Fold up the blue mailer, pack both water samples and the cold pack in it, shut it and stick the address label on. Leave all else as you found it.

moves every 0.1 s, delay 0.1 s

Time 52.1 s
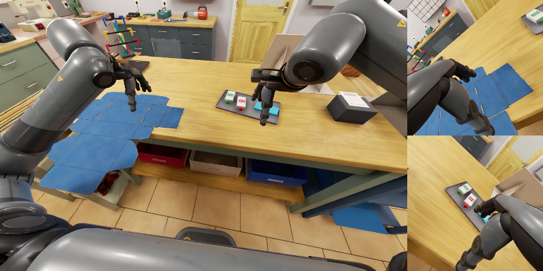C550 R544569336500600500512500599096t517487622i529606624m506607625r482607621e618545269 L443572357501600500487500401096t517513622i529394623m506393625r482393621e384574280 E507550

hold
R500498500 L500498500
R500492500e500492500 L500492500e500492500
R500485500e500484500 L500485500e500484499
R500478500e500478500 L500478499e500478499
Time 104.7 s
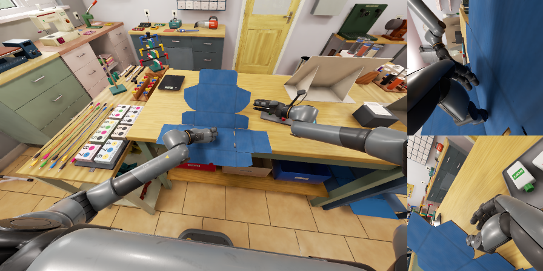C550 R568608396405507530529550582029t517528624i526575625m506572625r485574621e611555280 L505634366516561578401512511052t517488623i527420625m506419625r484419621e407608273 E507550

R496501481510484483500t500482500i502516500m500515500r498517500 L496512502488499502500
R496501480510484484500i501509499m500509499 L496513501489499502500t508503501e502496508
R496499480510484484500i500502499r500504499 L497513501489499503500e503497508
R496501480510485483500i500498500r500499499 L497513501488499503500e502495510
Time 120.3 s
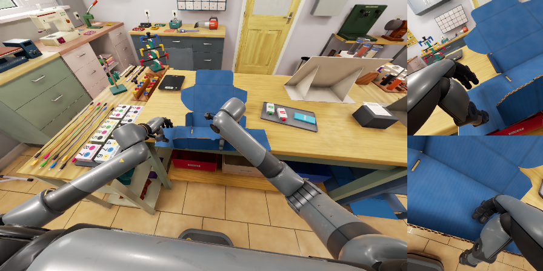C550 R521630350486592463528539588071t516500623i527586624m506589624r484585621e574605278 L458621358528593524494527404058t517491623i527416625m506416624r484416621e384592255 E507550

hold
L501502503
L501502501t500498500i500501500m500501500r500501500
L507504492502500500500r500504500
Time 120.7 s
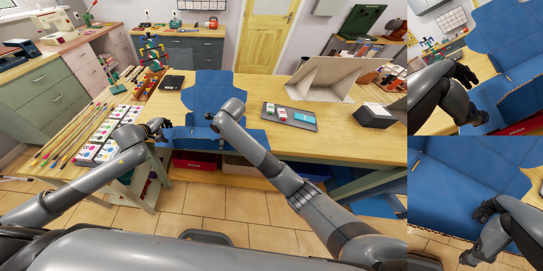C550 R521630350486592463528539588071t516500623i527585624m506588624r484585621e574605277 L458621357528593524494527404058t517490623i527416625m506416624r484416621e384592254 E507550

L515508479505499499500t501489500i500506500m500503500
L525508480509500497500t500497500i500503500m500503500
L532505492512501496500t500492500i500505500m500503500
L526503511509501496500t500502500i500500501
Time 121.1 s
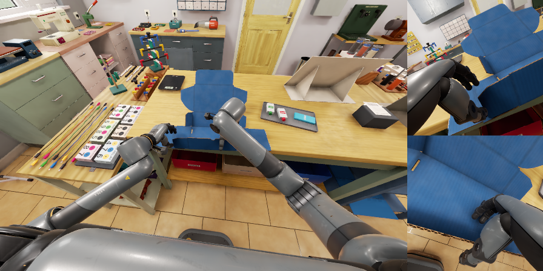C550 R521630350486592463528539588071t516500623i527586624m506589624r484585621e574605278 L467623351531588536495539408048t517484624i527420625m506419624r484419621e392602245 E507550

L513503527503501498500i500499500e511509521
L510503533500503499500t500504500i500499500e502499533
L516503531500507500500e502497535
L524502524500510500500
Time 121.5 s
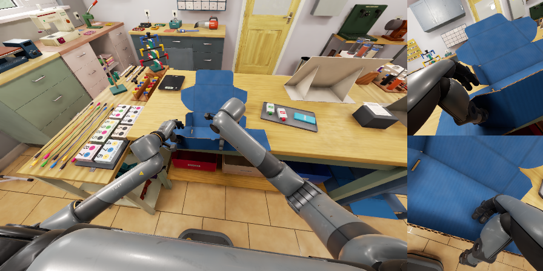C550 R521631350486592463528539588071t516500623i527586624m506588624r484585621e574605277 L473623360534586537493542409051t516487623i527420625m506420624r484420621e395604252 E507550

L530502518500511500500
L534503511499511500500
L535503504499512500500
L533502497500512499500t503498500
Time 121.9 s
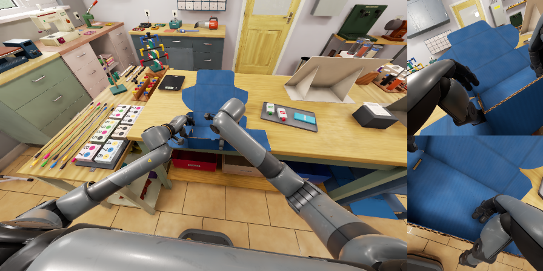C550 R521631350486592464529539588073t516499623i527587624m506589624r484585621e575605277 L486623365539587530477541412052t515488623i527420625m506420624r484420621e396603266 E507550

L530501491500512499500
L523501491500509499500t504498500
hold
L502503501500500500500t503500501
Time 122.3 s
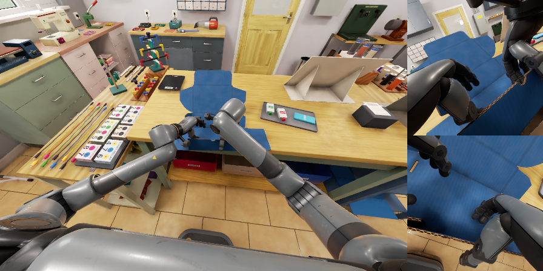C550 R521631350486592464528539588071t515499623i527585624m506588624r484585621e574605277 L496623361544586524464542417048t517485623i527420625m506420624r484420621e397601272 E507550

Lt502501501
Lt502502501i500499500m500499500
L486499504502492500500t501509500i501494500m500494500r499494500
L467494508505483499500t501516499i501489500m500489500r499489500
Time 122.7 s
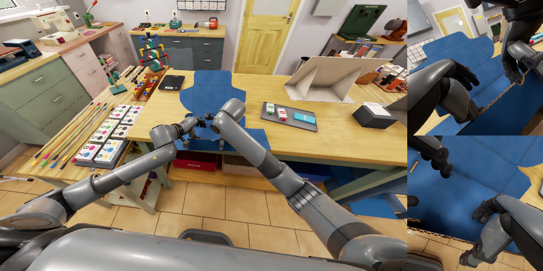C550 R521631350486592463528539588071t515499623i527585624m506587624r484585621e574605277 L495622361543586527467543416052t519487624i527419625m506418624r484418621e397602270 E507550

L452493507504478497500t500517499e501516460
L446495503502478495500t500514499
L444500499502482494500t499502500
R500517497 L445505495503486493500t498496500
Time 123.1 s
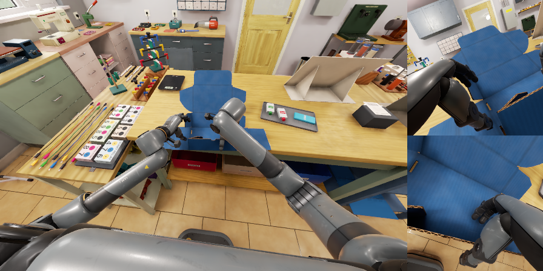C550 R521631350486592463528539588071t515499623i527585624m506588624r484585621e574605277 L473619363539582542495548412078t518504623i528409625m506409624r483409621e397607252 E507550

L446509490505490492500
L447513487508493491500
L447515485509495491500
L447516485509495491500
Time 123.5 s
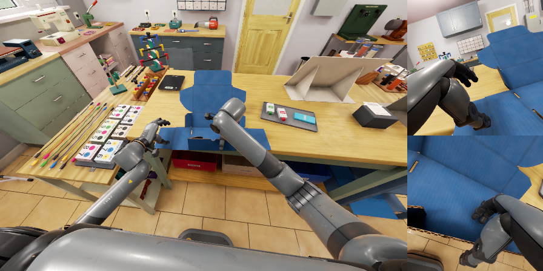C550 R521631350486592463528539588071t515499623i527585624m506588624r484585621e574605278 L451623357544571555511556418073t517498624i528409625m506409624r483409621e400608229 E507550

L457525488507496493500
L472538494505497495500
L485533499503498497500
L495516502
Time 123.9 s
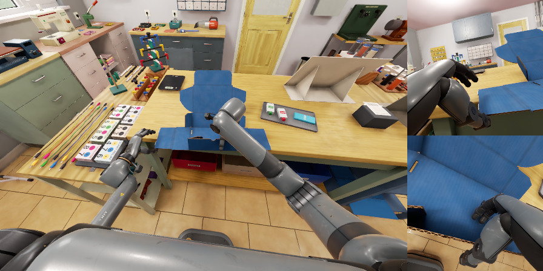C550 R521631350486592463528539588071t515499623i527585624m506588624r484585621e574605278 L438634354547563562520561423073t517498624i528409625m506409624r483409621e408610219 E507550

hold
L500502502
L500502502
R500519496496500500500 L503502508
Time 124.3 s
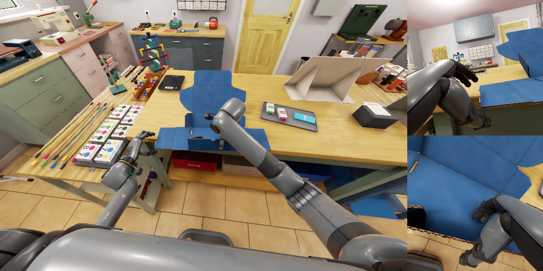C550 R521631350486592463528539588071t515499623i527585624m506588624r484585621e574605277 L437635354547562563520561424073t517498624i528409625m506409624r483409621e411611219 E507550

R500520495498500500500 L508502515499499500500
R500522495500500499500 L510501519
R500523495500500499500 L510498519500498500500
R500523495498500500500 L508492515
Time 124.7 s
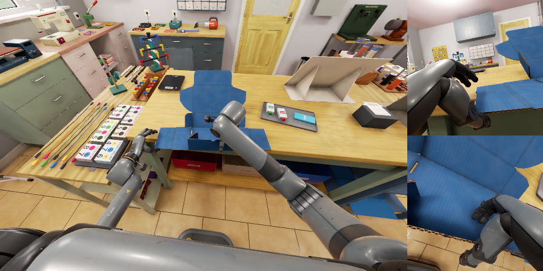C550 R521631350487595470528532590071t516499623i527585624m506588624r484585621e576607275 L440635360546562563522561424073t516499623i528409625m506409624r483409621e413615224 E507550

L505487509
L504478508499500500500t501499500
L506471509497500500500t501498500
L511467510493498501500
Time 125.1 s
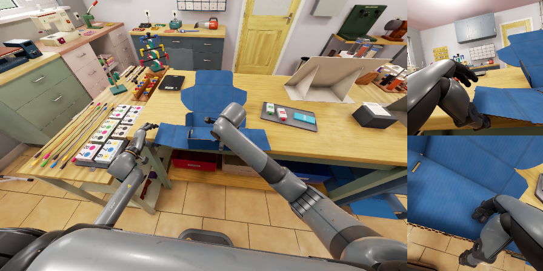C550 R521631350486595471528532590072t517499623i527586624m506589624r484585621e576607275 L443625362546563562522560423074t516499623i528409625m506409624r483409621e409613227 E507550

L514469511489497501500t501498501e466483523
L515470511486497501500t501498501e462478532
R500523497495500500500 L515473511485496501500t501497501e467478538
L513481509485498499500e476481535
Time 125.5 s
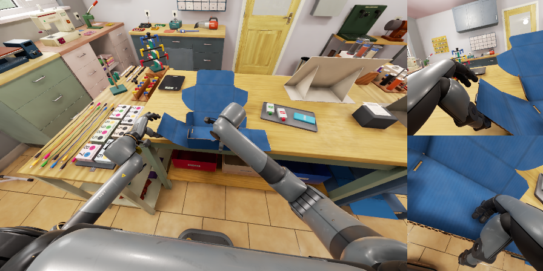C550 R521631350487595471529531590073t517499623i527587624m506589624r484585621e576607275 L449612364542574552525546415074t517499624i528409625m506409624r483409621e395605240 E507550

L510490508486500495500t501497500e483484528
L509496508487501493500
L508498508487501492500t501498500
L509498508487501492500
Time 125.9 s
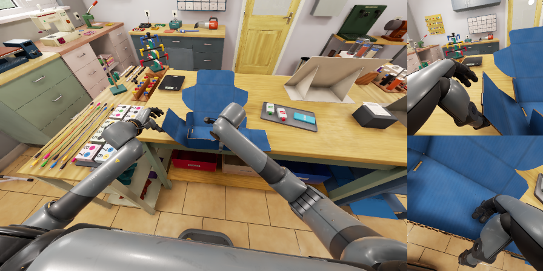C550 R521631350487595471529531590073t517499623i527587624m506589624r484585621e576607275 L453608365550579536527526407071t517497624i528409625m506409624r483409621e389599251 E507550

L509498508488501492500
L506499506491501494500
Lt501500500
hold
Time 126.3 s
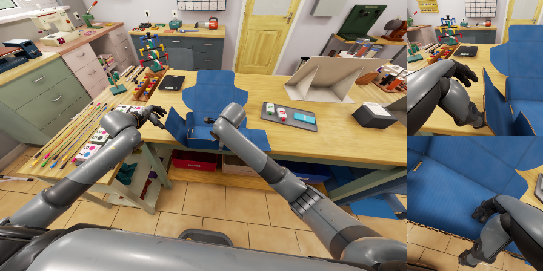C550 R521631350487595471529531590073t517499623i527587624m506589624r484585621e576607275 L456607365557578526527512404071t517496624i528409625m506409624r483409621e388596256 E507550

Lt501501500
hold
Lt501502500
L501502505
L501503506t500502500
L501505507
hold
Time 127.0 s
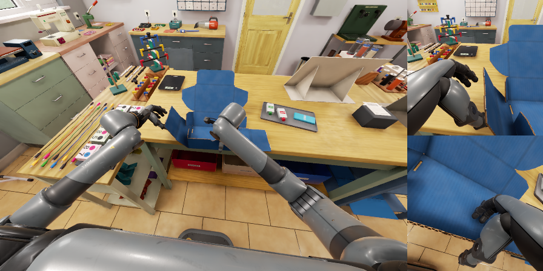C550 R521631350487595471529531590073t517499623i527587624m506589624r484585621e576607275 L456607366557578526527512405073t517498624i528409625m506409624r483409621e388597256 E507550

hold
hold
L505505517494505494500t500507500i501494500m500494500r499494500
L509508529488510488500t501514498i501488500m500488500r499490500
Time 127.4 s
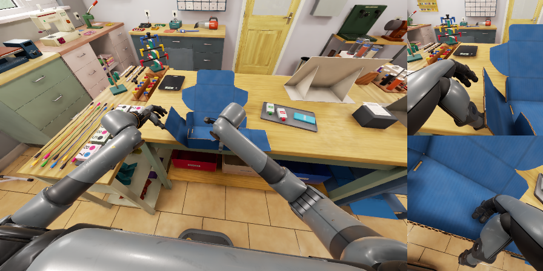C550 R521631350487595471529531590073t517499623i527587624m506589624r484585621e576607275 L456608367558578524526511404073t517499624i528409625m506409624r483409621e388596259 E507550

L511508535486511486500t501517496i501486499m500485500r499488500
L511508534485510486500t502514495
L511509531484509486500r499494500
L511512527483508487500
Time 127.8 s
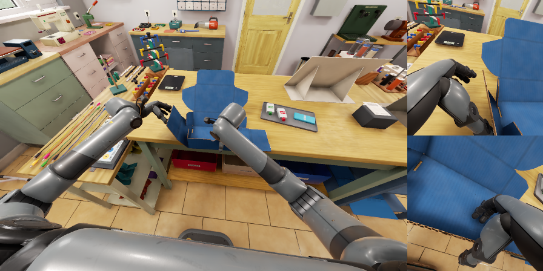C550 R521631350487595472529531590073t517499623i527587624m506589624r484585621e576607275 L461610378574567498510486401096t517518619i529396624m506393625r482396621e390590276 E507550

L511514524482506487500t502498501
L511515522481504487500t502494503
L512515520481502488500t502492504
L513515518481500488500t501491503
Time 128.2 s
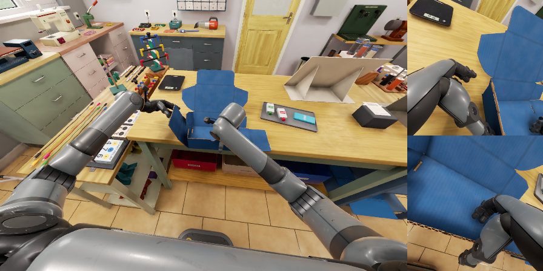C550 R521631350487595472529531590073t517499623i527587624m506589624r484585621e576607275 L466614385584550477497463407096t517518619i529396624m506393625r482393621e398590287 E507550

L513514514481498488500t501492502
L515512510481497489500t501493502
L519510508485497492500
L522508507489497494500
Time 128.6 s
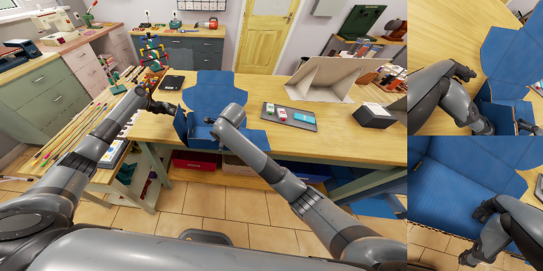C550 R521631350487595472529531590073t517499623i527587624m506589624r484585621e576607275 L473618390591524467488438423096t518509623i529396624m506393625r482393621e410591298 E507550

L515506506494498497500
L506505505t500498500
hold
Lt500498500
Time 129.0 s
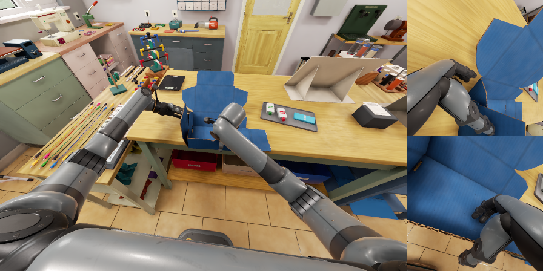C550 R521631350487595472529531590073t517499623i527587624m506589624r484585621e576607275 L478618390593518467487433427096t518509623i529396624m506393625r482393621e412591299 E507550

hold
Lt500499500
hold
hold
hold
Lt499499500
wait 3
L507503505
R501522497 L514503505500501500500t500499500
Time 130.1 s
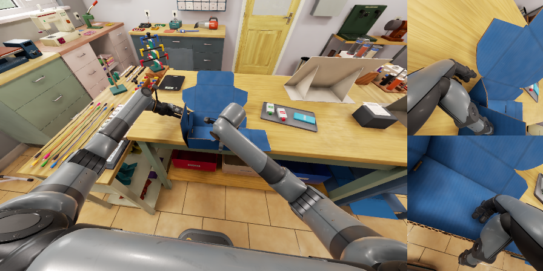C550 R521631350487595472529531590073t517499623i527587624m506589624r484585621e576607275 L478619390593518467487433427096t517508622i529396624m506393625r482393621e412591299 E507550

L518503504
R501521497 L516502502501501501500
L510499493507502502500
L505497484514502504500i500498499
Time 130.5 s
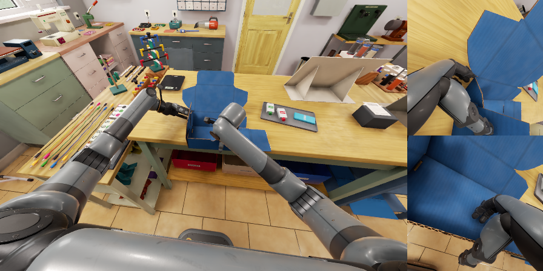C550 R521631349487595471529531590073t517499623i527588624m506589624r484585621e576607275 L484618390592519466486435426096t517508622i529395624m506393625r482393621e413593298 E507550

L503497478518501503500
L503499477518498502500
L505501480515493501500i500498499e478512464
L508503484510489500500
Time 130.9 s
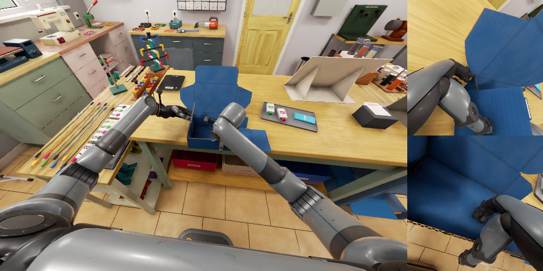C550 R521631349487595471529531590073t517499623i527587624m506589624r484585621e577607275 L484617381592531475491455411096t518507622i529395624m506393625r482393621e403598284 E507550

L510505489507486501500i500497499
L512506494506484502500t499500500
L511507497508484503500
L508508499512486504500i500498499
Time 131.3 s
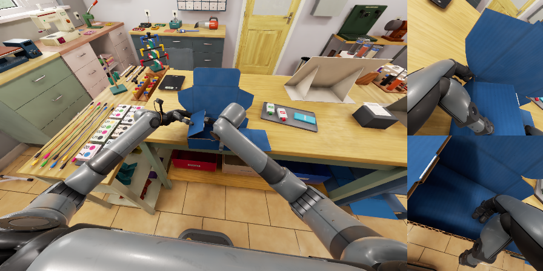C550 R521631349487595471529531590073t517499623i527587624m506589624r484585621e577607275 L486617377594534495508464407096t518509622i529393623m506392624r482393621e401602276 E507550

L506511500515491504500
L503513501516494505500t498498501i500500499m500501500
L499511503506491507500
L496508504495485509500i500499499
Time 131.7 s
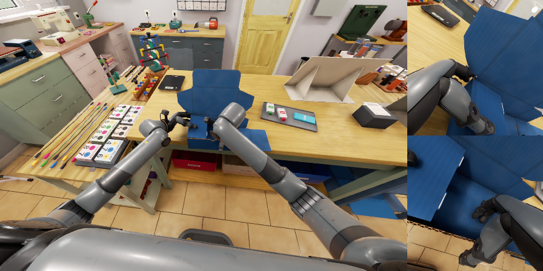C550 R521631349487595471529531590073t517499623i527587624m506589624r484585621e577607275 L487620377591538517525485404096t521509622i529395624m506393624r482393621e409612265 E507550

L494506505492480510500t495497500i500498499
L492506504493479511500t495497500
L493505496495481512500t495495500
L494504490497484514500t495495501
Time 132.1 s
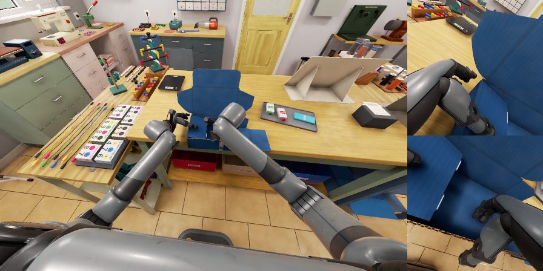C550 R521631350487595472529531591074t517499623i527588624m506590624r484585621e576607275 L483620377578552535551480416096t519512621i529397625m506393624r482393621e421619262 E507550

L497500486501492518500t495496500
L502496486503500521500t494499500
L505493491505505522500e489495507
L506491498506508522500t494502499
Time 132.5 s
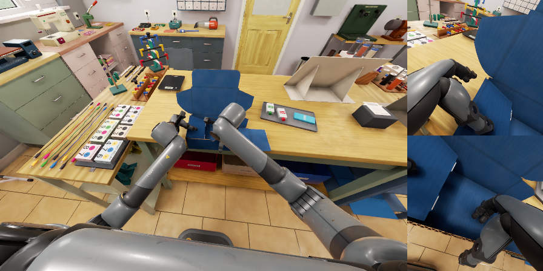C550 R521631349487595471529531591073t517499623i527587624m506589624r484585621e576607275 L483618370559568543561497421094t518506623i529398625m506393624r482393621e422619261 E507550

L507490502507508522500
L507491502507508521500
L504495502504505514500
L501501503
